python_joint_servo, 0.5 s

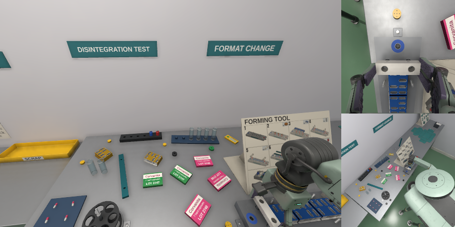R joints 106 102 -77 125 -73 93 -84, 510 -249 70, 0 1 -100, 96 26 0, 87. Torso joints 605. Base. Camera 245 15 540, 86 14 -49, 16 -99 0
arm.servo_j([1.848, 1.772, -1.347, 2.182, -1.272, 1.630, -1.470])
arm.gripper.move(0.087)
torso.move(0.605)
base.move(0.000, 0.000, 0.000)

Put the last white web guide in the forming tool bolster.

arm.servo_j([1.845, 1.750, -1.398, 2.205, -1.328, 1.603, -1.464])
arm.gripper.move(0.083)
